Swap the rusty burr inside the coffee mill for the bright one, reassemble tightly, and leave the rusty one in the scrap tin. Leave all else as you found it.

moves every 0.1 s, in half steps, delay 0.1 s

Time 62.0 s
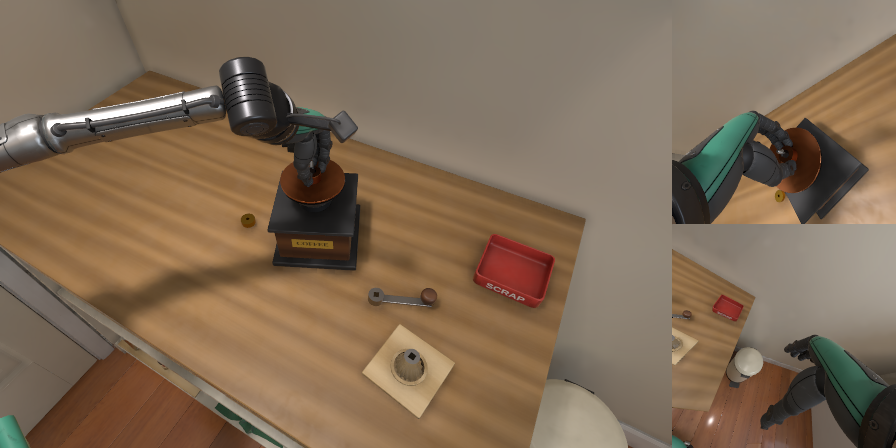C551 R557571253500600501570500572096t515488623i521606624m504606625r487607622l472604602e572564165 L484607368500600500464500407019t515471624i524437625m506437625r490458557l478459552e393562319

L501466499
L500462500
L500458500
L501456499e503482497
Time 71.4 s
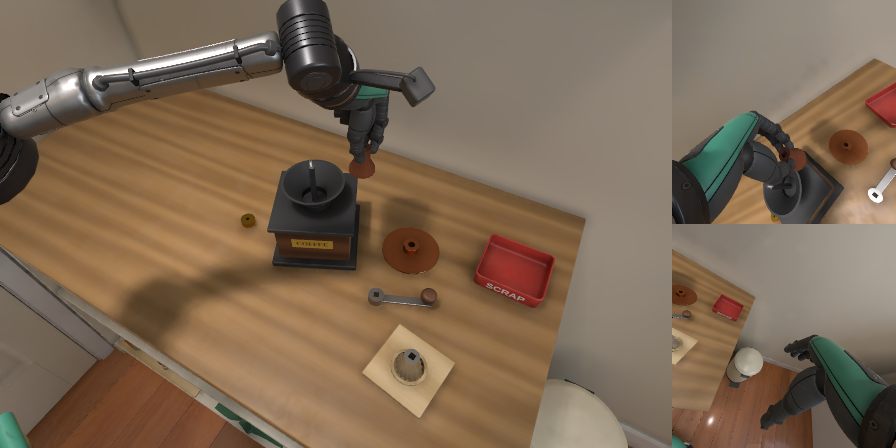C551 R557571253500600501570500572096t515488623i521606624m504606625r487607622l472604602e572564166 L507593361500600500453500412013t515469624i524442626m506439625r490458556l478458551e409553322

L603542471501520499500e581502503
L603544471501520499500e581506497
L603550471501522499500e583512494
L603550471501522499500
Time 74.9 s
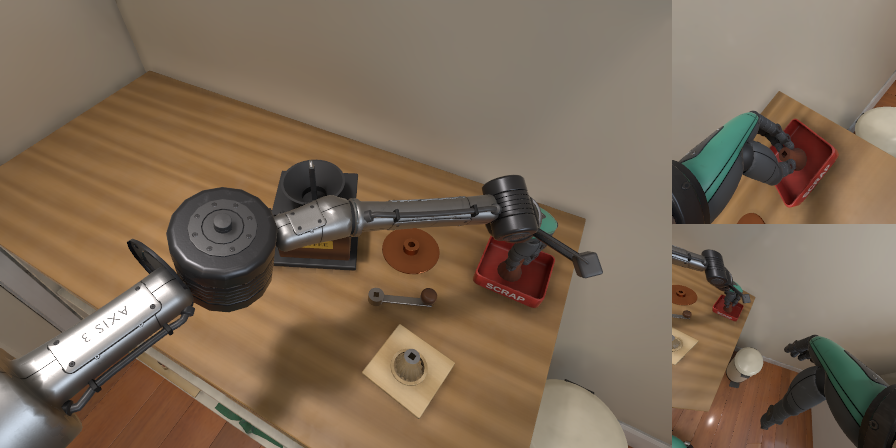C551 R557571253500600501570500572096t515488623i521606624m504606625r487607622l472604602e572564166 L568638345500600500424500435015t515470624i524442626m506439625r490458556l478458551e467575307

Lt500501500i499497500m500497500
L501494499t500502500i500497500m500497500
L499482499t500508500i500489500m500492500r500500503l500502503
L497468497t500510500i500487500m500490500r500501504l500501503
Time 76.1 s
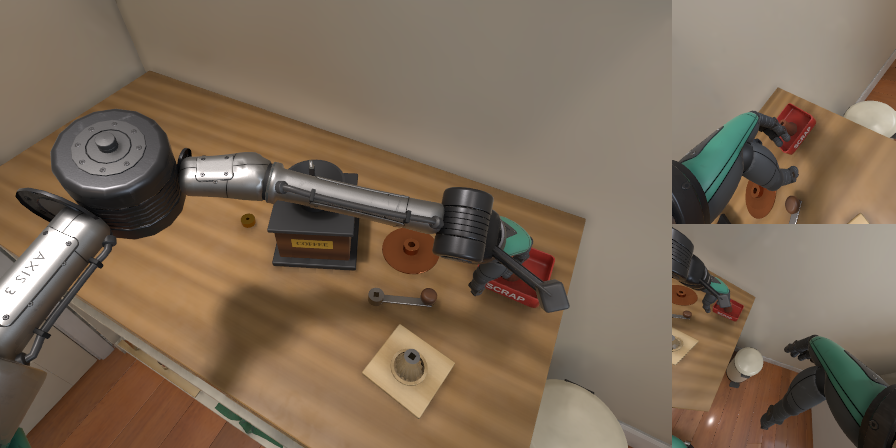C551 R557571253500600501570500572096t515488623i521606624m504606625r487607622l472604602e572564166 L545626325501600501421501439040t515481624i524426625m506426626r490460565l478460558e441561321

L415502424499506501500
L418504426l500501501
L425508433499504501500
L435508443
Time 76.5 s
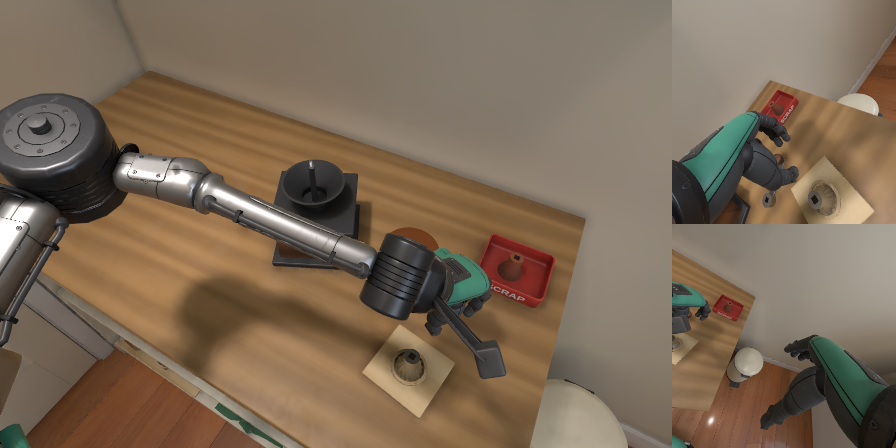C551 R557571253500600501570500572096t515488623i521606624m504606625r487607622l472604602e572564166 L530626312501600500419501441040t515481624i524426625m506426626r490460566l479461559e431559323

L451512458e469502503
L467514471500502503500e482496502
L484518485
L494518494
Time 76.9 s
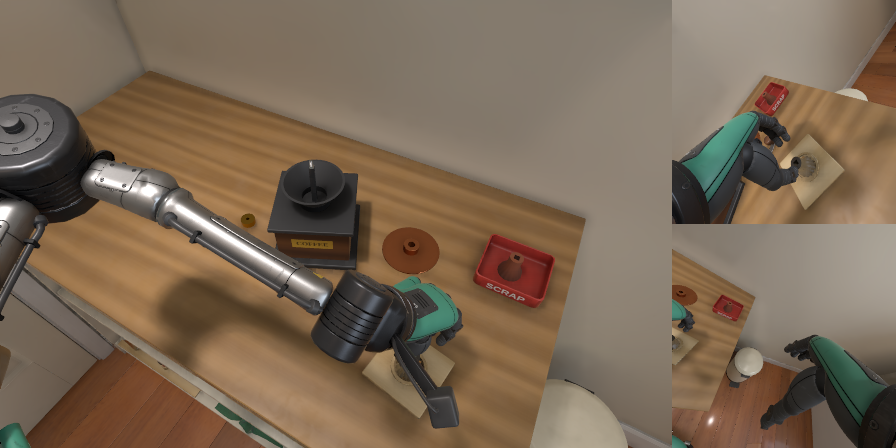C551 R557571253500600501570500572096t515488623i521606624m504606625r487607622l472604602e572564166 L521628304501600501418501442040t515481624i524426625m506426626r490460566l479461560e424560324

hold
L500504500
hold
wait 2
L494508500t500495500i500504500m501505500
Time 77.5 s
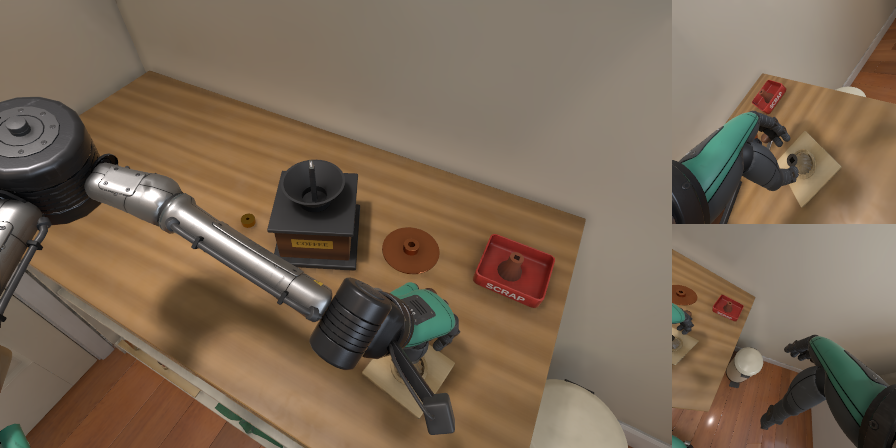C551 R557571253500600501570500572096t515488623i521606624m504606625r487607622l472604602e572564165 L521631304500600500418500442040t515481624i524426625m506426626r490460566l479461560e424561324

L490516502
L490524502t500495500i500504500m500505500
L493526502t500495500i500504500m500506500
L497522500t500496500i500504500m500506500
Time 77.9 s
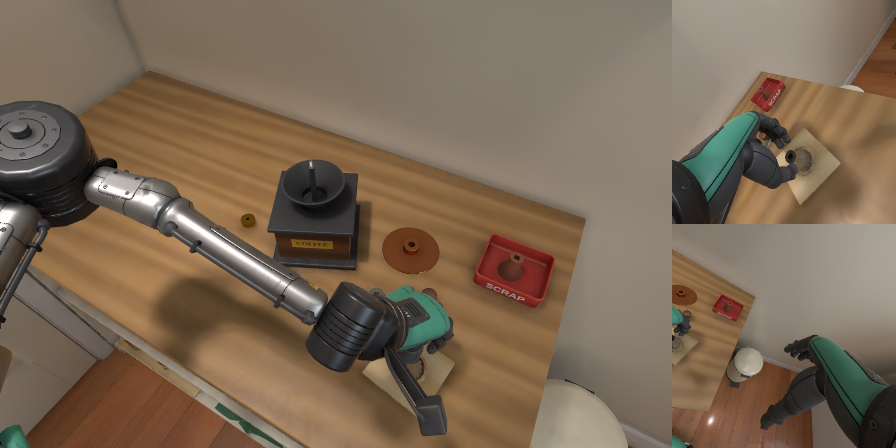C551 R557571253500600501570500572096t515488623i521606624m504606625r487607622l472604602e572564165 L519633304500600500418500442031t515476624i524429625m507431626r490460566l479461560e423562324

L500514500t500496500i500504500m500506500
L500508500t500495500i500504500m500506500
Lt500495500i500504500m500506500
Lt500495500i500504500m500503500
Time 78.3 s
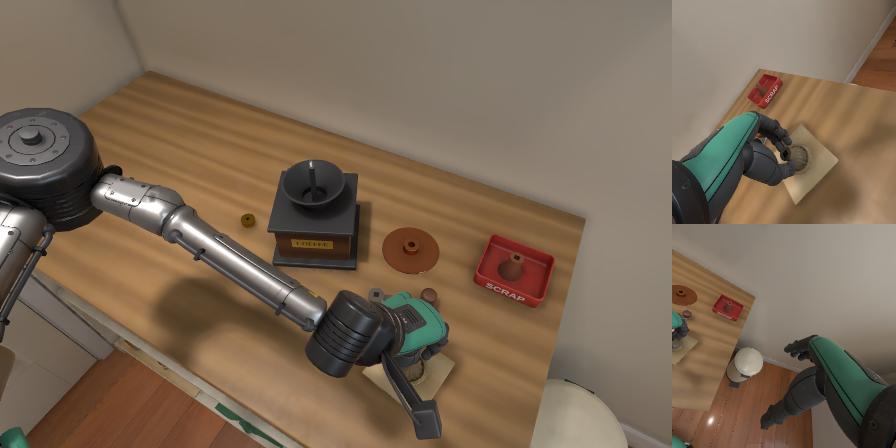C551 R557571253500600501570500572096t515488623i521606624m504606625r487607622l472604602e572564165 L519637304500600500418500442020t515471625i524434625m506438626r490460566l479461560e423564324

Lt500501499i500504500m500500499
Lt500501499i500504500
Li500505500
Lt500489498i499502499m500505498r500500499l500500499
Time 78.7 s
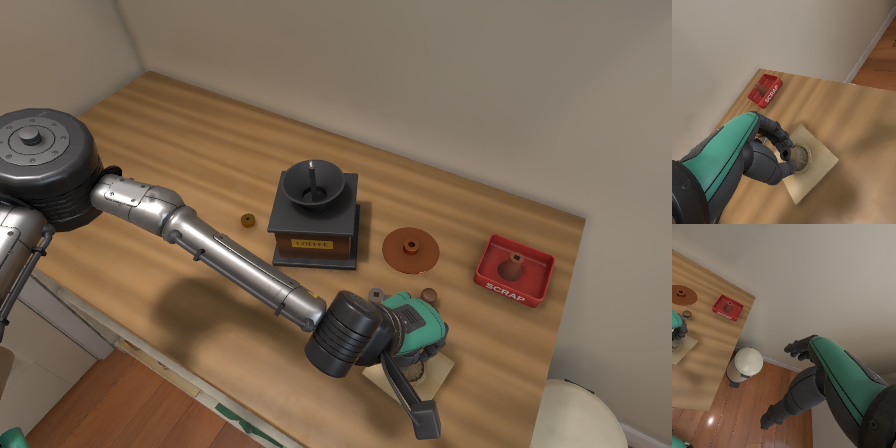C551 R557571253500600501570500572096t515488623i521606624m504606625r487607622l472604602e572564165 L519637304500600500418500442018t515471624i524438625m507438626r490460566l479461560e423564324

Lt501482495i499504498m499509497r500500497l501500497
Lt501486497i499501499m499506498
L500496500t501487496i499505498m499507497r500500497l501499497
L500492500t501485496i499506498m500509497r500500497l501499497
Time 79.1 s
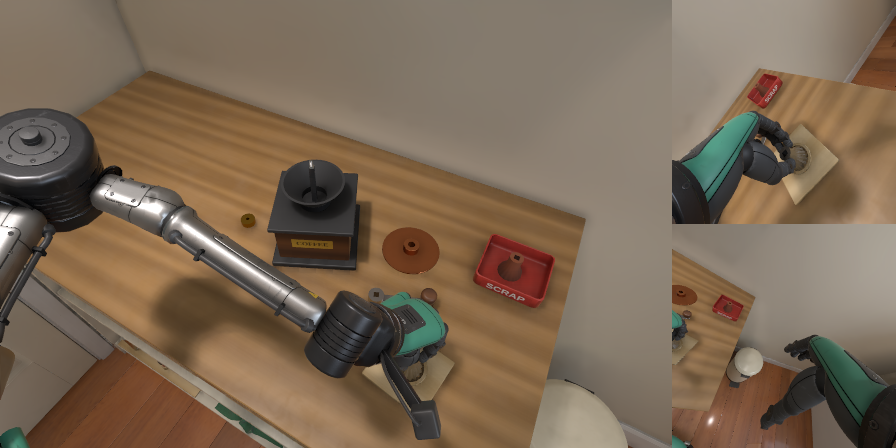C551 R557571253500600501570500572096t515488623i521606624m504606625r487607622l472604602e572564165 L519637304500600500418500442014t515469624i524439625m506439625r490460564l479461557e423564324

L499482501t501484495i499507497m500509496
L496472504500498500500i499507498r500500497l500500498
L488458521500494500500r500500497l500500498
L478448540499490499500t501483495m500510496l500500498e459476496
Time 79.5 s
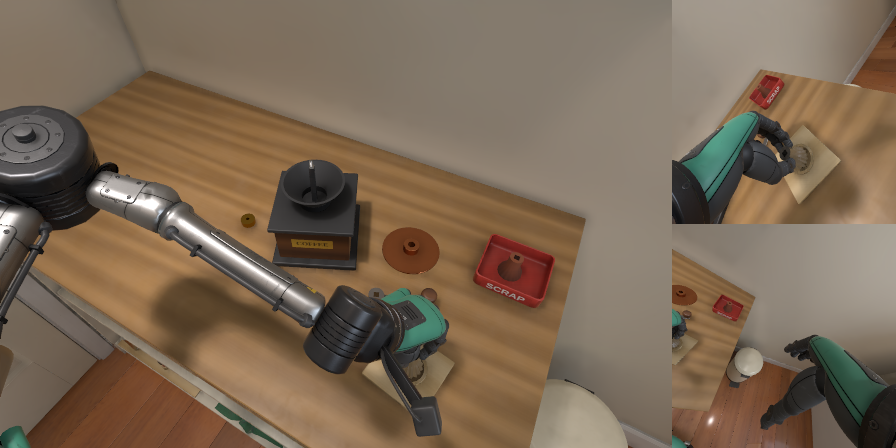C551 R557571253500600501570500572096t515488623i521606624m504606625r487607622l472604602e572564165 L519634304500600500418500442014t515468624i524439625m506439625r490460561l479460554e422563324

L467438560499486499500t501481493i499508497m500511495r500499497l500499498
L460434570500482500500t501479493i498509497m499512495
L456432574500480500500t502478492l500499499
L456432577500478500500m499513494r499499499l500499499
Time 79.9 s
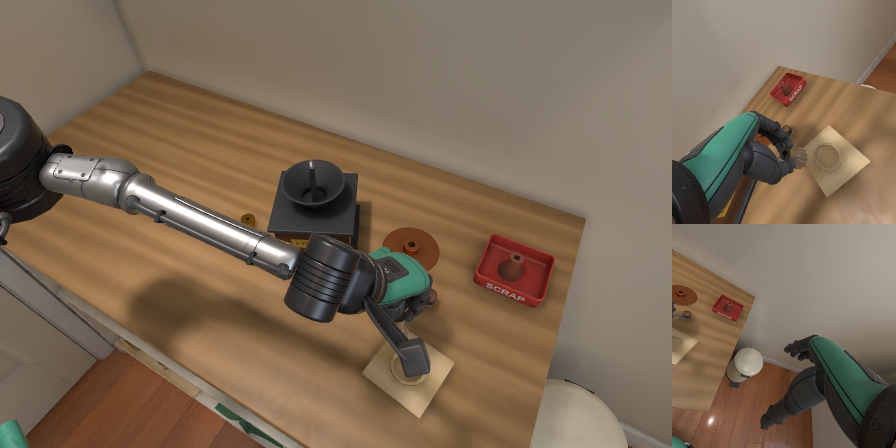C551 R557571253500600501570500572096t515488623i521606624m504606625r487607622l472604602e571564165 L513623315500600500424500435013t515468624i524440625m506439625r490459557l479459552e412559323

L456434580501476501500
L456436580501474501500
L456438580500474500500t501479492r500498499e467488488
L455438579500474500500
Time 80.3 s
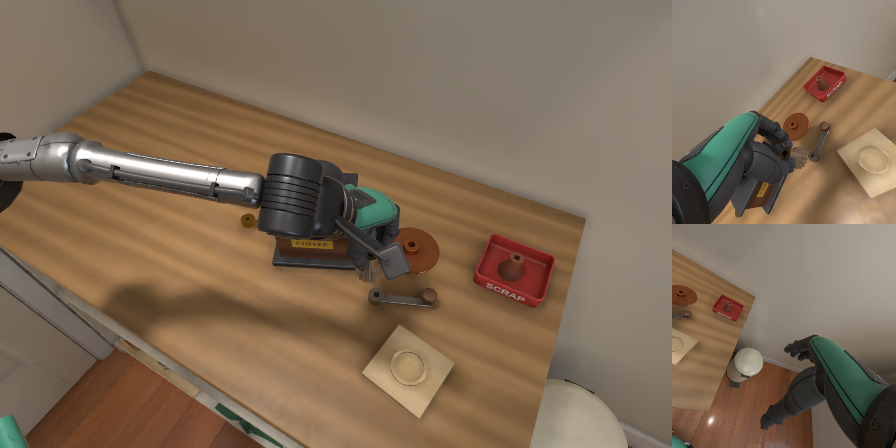C551 R557571253500600501570500572096t515488623i521606624m504606625r487607622l472604602e572564165 L503608334500600500438500421013t516468624i523439625m506440625r490458556l478458551e400557320

L455438579500476500500
L456438580501476501500
L455442581501478501500
L457444578501480501500
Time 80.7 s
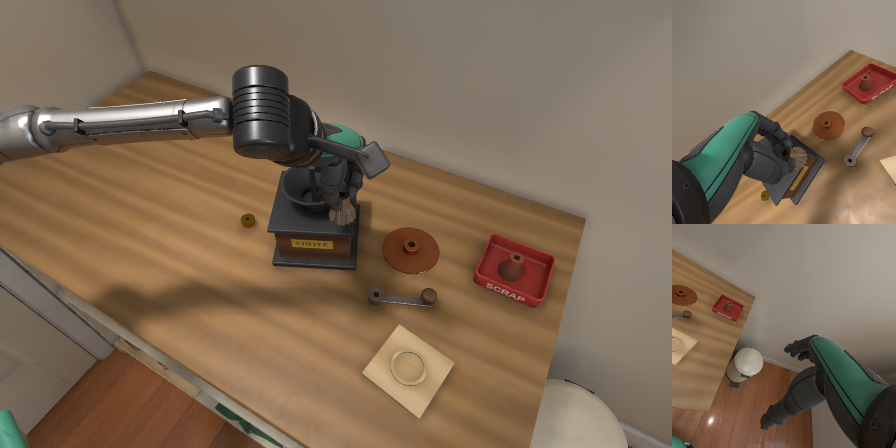C551 R557571253500600501570500572096t515488623i521606624m504606625r487607622l472604602e572564166 L494597348500600500451500413013t516468624i523439625m506439625r490457556l478458551e396557319

L460452570500484500500
L466460561500486500500e500488497
L472472549500490500500t500479493
L481484534501494501500
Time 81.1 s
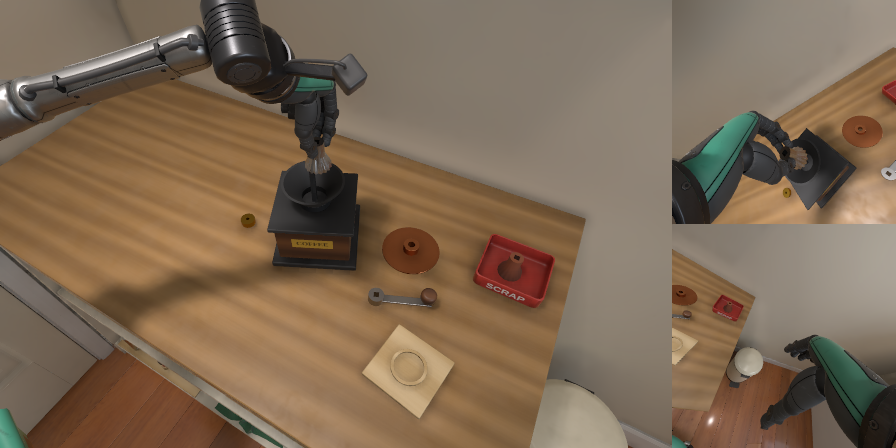C551 R557571253500600501570500572096t515488623i521606624m504606625r487607622l472604602e572564166 L486587363500600500462500408013t516468624i523439625m506439625r490457556l478458551e395556318

L490500516
L496510504
L500510500
hold
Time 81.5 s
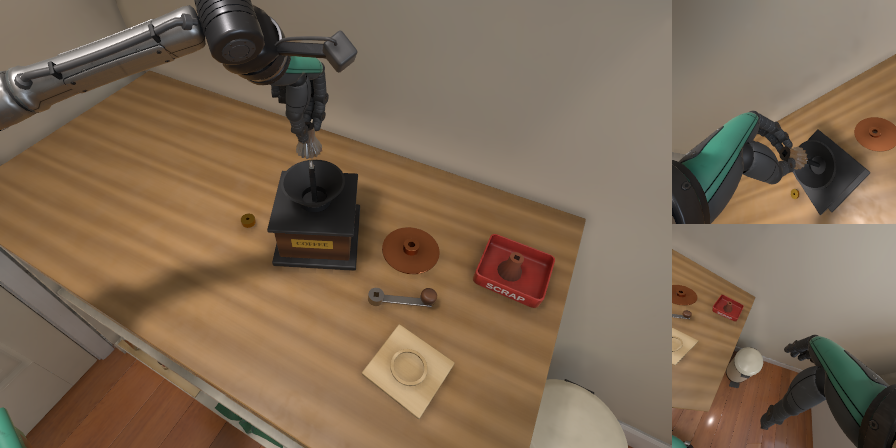C551 R557571253500600501570500572096t515488623i521606624m504606625r487607622l472604602e572564166 L484586368500600500464500407013t515468624i523439625m506439625r490457556l478458551e395555318

hold
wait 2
L501506499500504500500
L503514497501508501500
L501520499
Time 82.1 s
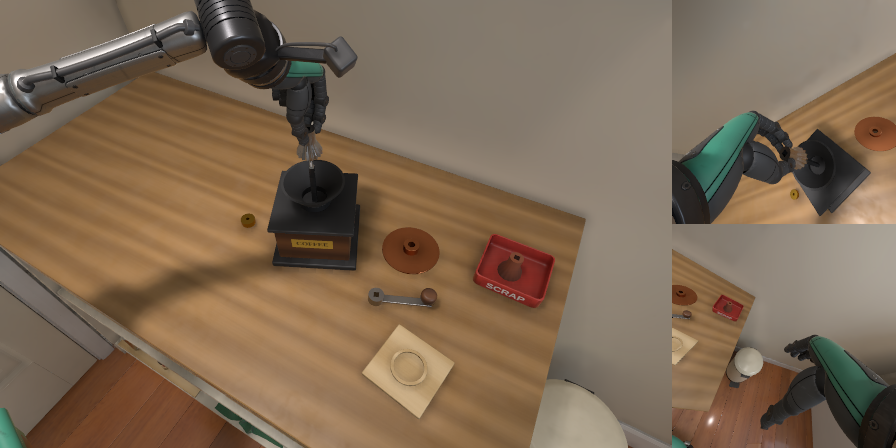C551 R557571253500600501570500572096t515488623i521606624m504606625r487607622l472604602e572564166 L484588368500600500464500407013t515468624i523439625m506439625r490457556l478458551e395556318

L501522499501504501500t499479493
L500522500
L500522500
L499526499
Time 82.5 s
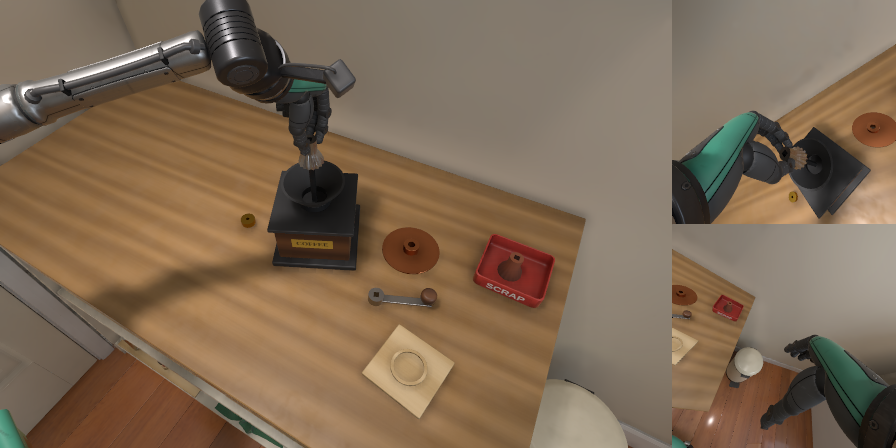C551 R557571253500600501570500572096t515488623i521606624m504606625r487607622l472604602e572564166 L484592368499600501460501408013t515468624i523440625m506439625r490457556l478458551e394557318

L499532499
L500538500
L500544500
L500548500
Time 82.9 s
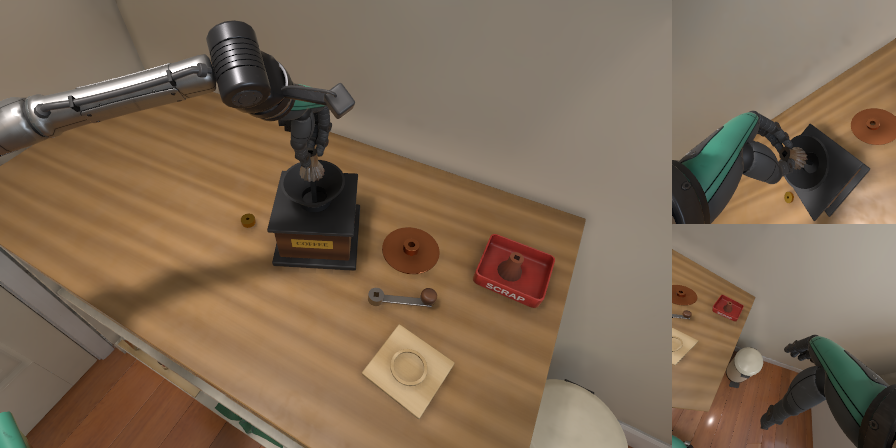C551 R557571253500600501570500572096t515488623i521606624m504606625r487607622l472604602e572564166 L484599368499600501460500408013t514468624i523440625m506439625r490457556l478458551e393559319

L500548500e497506497
L500544500
L500540500
L500532500
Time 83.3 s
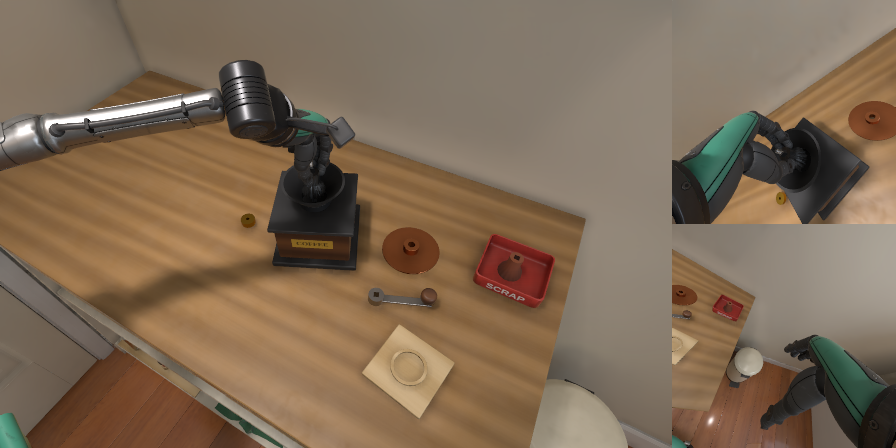C551 R557571253500600501570500572096t515488623i521606624m504606625r487607622l472604602e572564166 L484609368499600501460500408013t514468624i523440625m506440625r490457556l478458551e393561319

L500520500
L500510500
hold
hold
